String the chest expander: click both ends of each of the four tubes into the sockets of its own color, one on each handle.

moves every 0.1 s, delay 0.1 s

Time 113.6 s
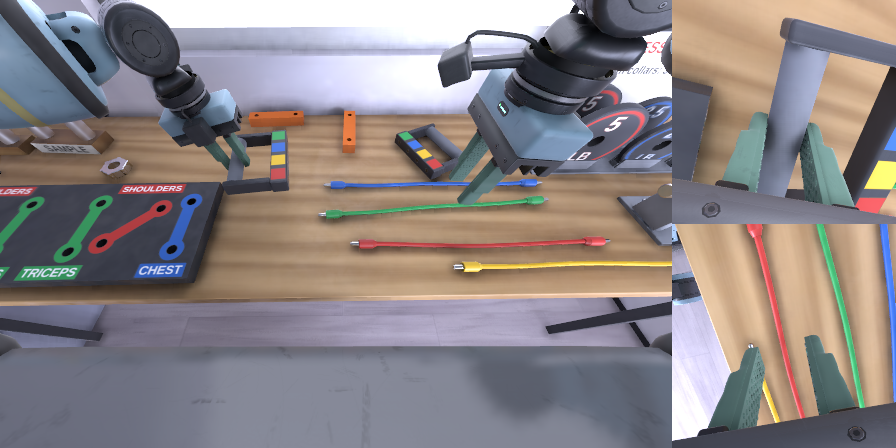C558 R543564299490600500500500600032e619517270 L450581332520598504597480512026e385529278 E500557

R471525498500501506500 L499498453499508500500
R466529498500501506500 L499510456499506500500
R465530497500500506500e484511517 L499520465500505499500
R466529497500500507500e485511515 L500528476
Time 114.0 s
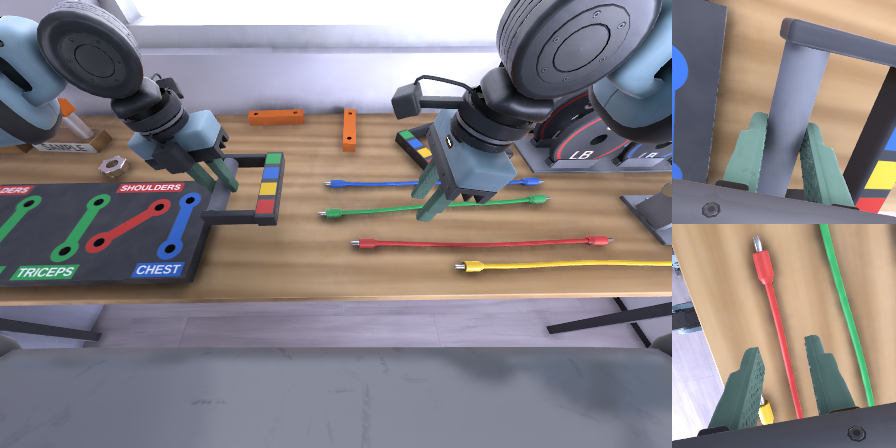C558 R530574298483599500501500600032e614521276 L450581313519598501598481502026e376527270 E500557

R469526498501500506500 L500530487
R477520498501500505500 L500527493
R485513499 L500520495
R493506499500500502500 L500510497
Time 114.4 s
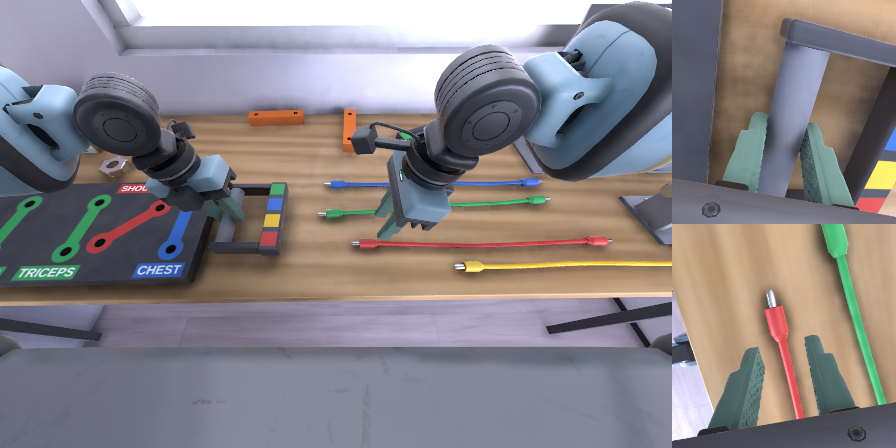C558 R519584297475597501502500600032e608526282 L450594308520598501598480501026e373532267 E500557

R498502499
hold
hold
R500506499
